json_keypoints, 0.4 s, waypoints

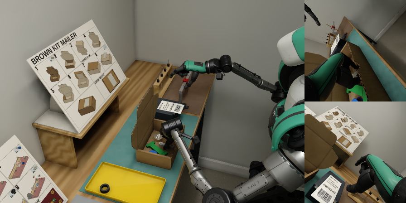R 521 -237 206, 57 13 -81, 79 20 58, 47, tips 15 4 125, 15 89 125, 6 44 74, -10 40 66, -22 39 60. L 491 -12 18, 30 2 -95, -6 100 0, 16, tips 15 -25 124, 15 -68 125, 7 -44 66, -10 -40 59, -22 -41 54. Base. Camera 205 873 871, 31 -77 -56, -93 -38 1
{"right": {"points": [452.4, -252.7, 303.3, 494.1, -243.3, 186.2, 547.1, -229.9, 225.5], "thumb": [15.2, 4.0, 124.7], "index": [15.2, 89.1, 125.2], "middle": [6.1, 43.8, 74.5], "ring": [-9.8, 40.3, 66.2], "little": [-21.6, 39.2, 59.7]}, "left": {"points": [455.6, -13.8, 132.8, 490.4, 5.8, 18.3, 492.4, -29.7, 18.3], "thumb": [14.8, -25.4, 124.1], "index": [15.3, -67.8, 125.3], "middle": [6.6, -44.2, 65.8], "ring": [-9.9, -39.8, 59.4], "little": [-22.0, -40.8, 54.3]}, "base": [0.0, 0.0, 0.000]}

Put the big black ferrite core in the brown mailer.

{"right": {"points": [452.4, -252.7, 303.4, 494.2, -243.3, 186.4, 547.0, -229.9, 225.5], "middle": [6.1, 43.8, 74.6], "ring": [-9.9, 40.5, 66.1], "little": [-21.4, 39.3, 59.7]}, "left": {"points": [457.0, -6.9, 148.5, 490.5, 12.0, 33.5, 493.6, -22.0, 33.9], "thumb": [14.9, -26.1, 124.1], "index": [14.9, -67.5, 124.8], "middle": [6.6, -42.7, 72.2], "ring": [-10.2, -39.9, 63.3], "little": [-20.6, -39.0, 58.7]}, "base": [0.1, -0.1, 0.000]}
